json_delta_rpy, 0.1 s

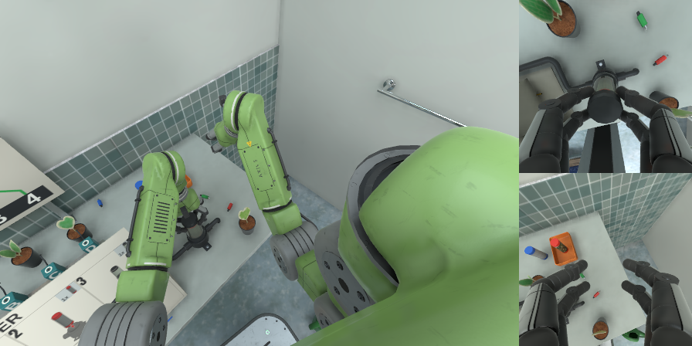R 578 -270 288, 56 -8 -82, -14 -99 0, 50, tips 19 -33 147, 18 33 147, -18 33 147, -18 -33 147. L 483 -64 142, 0 0 -100, -9 -100 0, 30, tips 19 22 146, 18 -24 146, -18 -24 147, -18 23 146. Base. Camera 95 -45 814, 49 -35 -80, -58 -81 0

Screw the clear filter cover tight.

{"left": {"rotation": {"roll": 0.0, "pitch": 0.0, "yaw": -6.7}, "grip": 0.25}}
